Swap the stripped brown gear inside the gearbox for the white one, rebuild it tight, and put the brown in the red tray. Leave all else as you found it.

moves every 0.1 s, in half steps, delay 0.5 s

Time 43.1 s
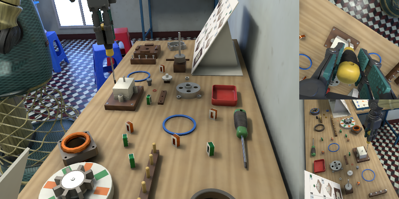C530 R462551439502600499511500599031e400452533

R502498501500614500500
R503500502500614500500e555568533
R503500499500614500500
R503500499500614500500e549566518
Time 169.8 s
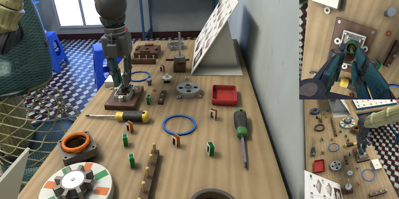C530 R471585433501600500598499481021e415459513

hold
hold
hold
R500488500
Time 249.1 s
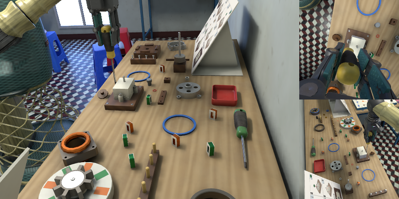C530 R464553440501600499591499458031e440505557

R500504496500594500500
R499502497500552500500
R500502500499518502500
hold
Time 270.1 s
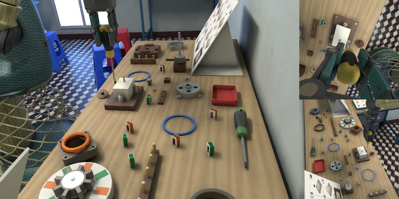C530 R463553437501600501402501519031e400451527

R499506506497612501500e556566556
R501506507499612502500e554568551
R502506505499612502500e551570544
R502504505499612502500e548570541
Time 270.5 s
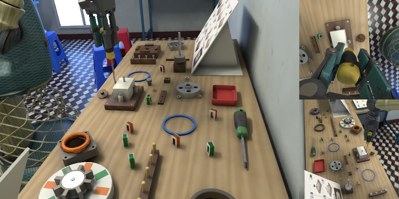C530 R463553437502600502433500574031e411461539

R503504506499604502500
R502504505499566502500e528542520
hold
hold
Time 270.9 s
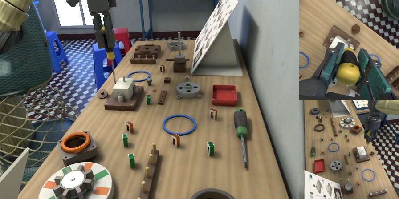C530 R462553438503600501509499600031e421474549

R500504500
R500504500502508501500
R502504501502546501500e518528508
R503504504502588501500
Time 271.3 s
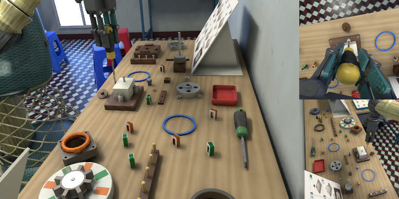C530 R463553439502600499563499577031e427482554

R507504504501610503500e539564517
R507504504500612500500e541568516
R506504501500610500500e538564510
R506504501500604500500
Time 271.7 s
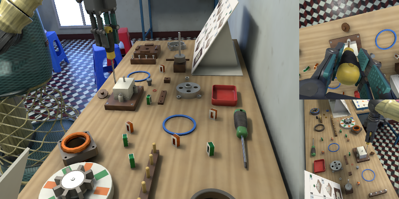C530 R463553439502600499568499573031e428484554

R504504500500570500500e520536502
hold
R500504500500508500500
hold
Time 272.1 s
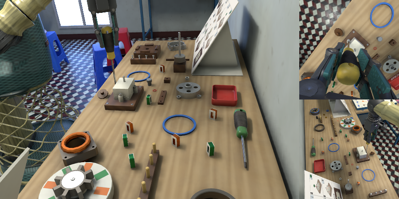C530 R464553440501600499600499503031e436497557

hold
R503504499500546500500e514524499
R504504497501590498500e526546498
R505504496500608500500
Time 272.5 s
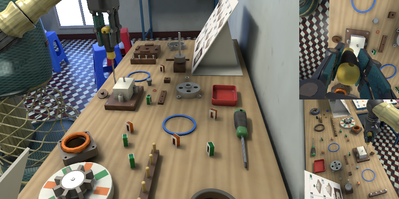C530 R465553440500600499593499464031e438501557

R505504496500604500500e525548496
R501504498500568500500
hold
R500504500498510499500
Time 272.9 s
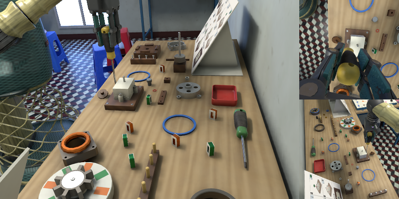C530 R465553440501600499583499445031e441506557

hold
hold
R499504497500522500500
R499504497500534500500e509518496
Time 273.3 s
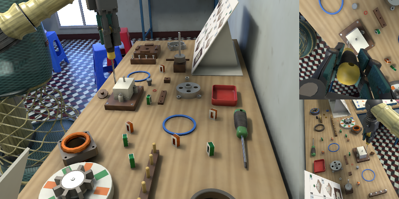C530 R465553439500600500541500409031e444511556

R500504500500528500500
R500504500500512500500
R499502502500492500500
R497500501500478500500
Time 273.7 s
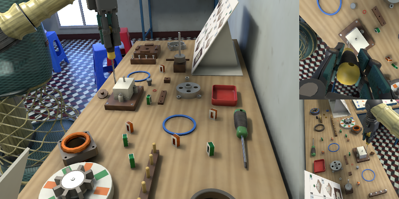C530 R465553439500600500539500408031e444512556

R497492501500480500500e496492500
R500482500
R500480500500490500500
R499482502500480500500
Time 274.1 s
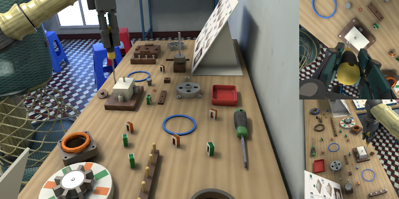C530 R465553439500600500528500404031e445513556

R498480503500460500500e487474502
R499474502500442500500e483466502
R498472499500430500500e478456499
R497476496500420500500e475450495
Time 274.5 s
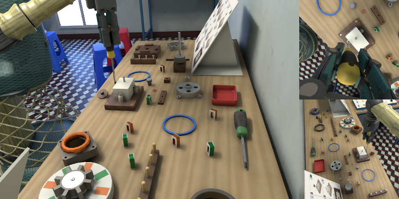C530 R465551439500600500538500408031e443511556

R501486489500410500500e476448489
R503496481500400500500e477446480
R503500479500392500500e475444475
R503498479500388500500e472442473
